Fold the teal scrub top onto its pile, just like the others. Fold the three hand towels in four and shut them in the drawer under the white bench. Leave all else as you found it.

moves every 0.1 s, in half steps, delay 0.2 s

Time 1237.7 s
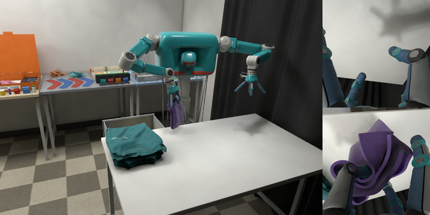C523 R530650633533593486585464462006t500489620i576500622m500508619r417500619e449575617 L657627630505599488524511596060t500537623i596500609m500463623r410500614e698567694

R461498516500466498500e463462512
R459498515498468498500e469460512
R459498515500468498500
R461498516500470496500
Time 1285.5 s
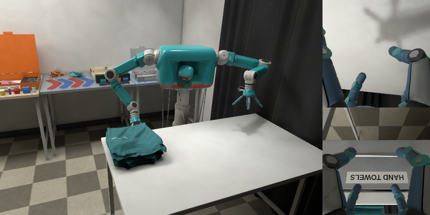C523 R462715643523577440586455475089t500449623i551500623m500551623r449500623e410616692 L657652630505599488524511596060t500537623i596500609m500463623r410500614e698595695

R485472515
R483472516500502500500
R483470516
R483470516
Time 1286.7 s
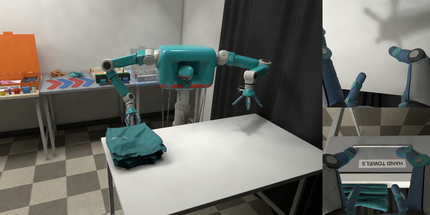C523 R455703650523577440585455475089t500449623i551500623m500551623r449500623e405601694 L657652630505599488524511596060t500537623i596500609m500463623r410500614e698595695

R498496501t500496500i504500500m500504500r496500500 L498496501t500504500m500496500
R497494503t500487500i512500500m500512500r488500500 Lt500512500m500488500
R495492504t500480500i520500500m500520500r480500500e499494507 L496494502t500520500m500480500
R493490505t500485501i518500500m500518500r482500500e498490510 L494492502t500525500m500474500
R492486506t500492500i511500499 L494490502t500525500m500474499
R491486508t500496499 L492490501
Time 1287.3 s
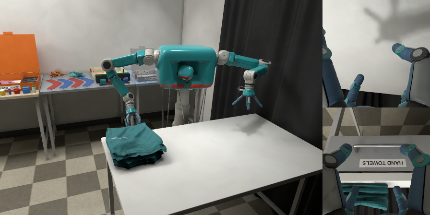C523 R454702651523577440586455475120t500433624i566500624m500566624r434500624e405599695 L656651630505599488524511596088t500551624i596500609m500450624r410500614e698595694

R490486507t500498499 L492490501m500490499
R490484507 L492490501t500503500
R491484508 L492490501t500501500
R491486508 L493490503
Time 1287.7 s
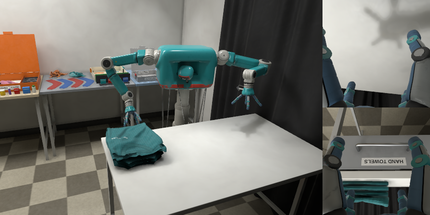C523 R452699652523577440586455475126t500427623i573500623m500573623r427500623e404596695 L655649630505599488524511596126t500572623i596500609m500428623r410500614e697595693

R492486506 L493490503
R492486506 L494490501
R490484507 L492490501
R490484507 L492490501
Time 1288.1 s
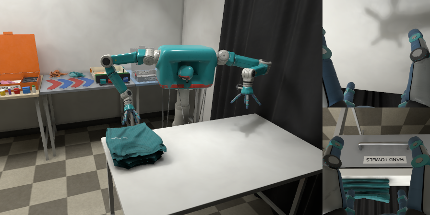C523 R450696654523577440585455475126t500427623i573500623m500573623r427500623e404592694 L653648631505599487524511596126t500573623i596500609m500427623r410500614e697595692

R492486508 L493490503
R492488506 L494492502
R493492505 L496494502
R497494503 L498494501
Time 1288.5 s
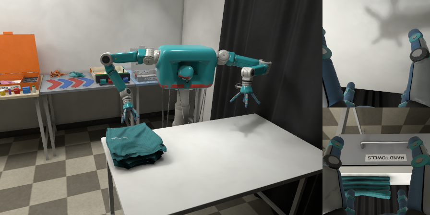C523 R448693655523577440586455475126t500427623i573500623m500573623r427500623e403588694 L651646631505599487524511596126t500573623i596500609m500427623r410500614e697595692

L498496501
R498496501
hold
hold
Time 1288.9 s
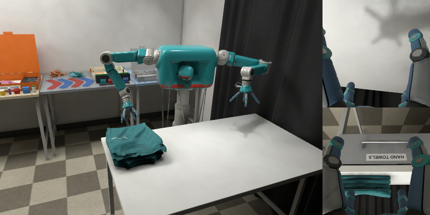C523 R447693655523577440586455475126t500427623i573500623m500573623r427500623e403587693 L651645631505599488524511596126t500573623i596500609m500427623r410500614e697595691

hold
hold
hold
hold
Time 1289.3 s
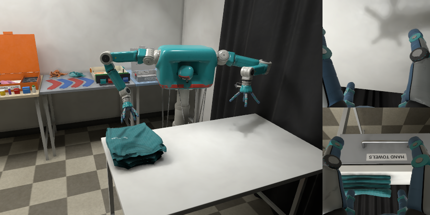C523 R447693655523577440586455475126t500427623i573500623m500573623r427500623e403587693 L651645631505599488524511596126t500573623i596500609m500427623r410500614e697595691

hold
hold
hold
hold
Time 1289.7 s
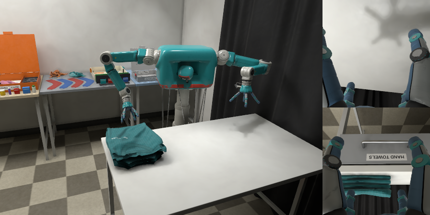C523 R447693655523577440586455475126t500427623i573500623m500573623r427500623e403587693 L651645631505599488524511596126t500573623i596500609m500427623r410500614e697595691

hold
hold
hold
hold
hold
hold
hold
hold
hold
hold
hold
hold
hold
hold
hold
hold
hold
hold
hold
hold
hold
hold
hold
hold
hold
hold
hold
hold
hold
hold
hold
hold
hold
hold
hold
hold
hold
hold
hold
hold
hold
hold
hold
hold
hold
hold
hold
hold
hold
hold
hold
hold
hold
Lr498500498
hold
hold
Lr496500497
hold
Lr496500497
Lr497500497
Lr497500497
Lr497500497
Lr498500498
hold
hold
Lr498500498
Lr498500498
Lr498500498
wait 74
done
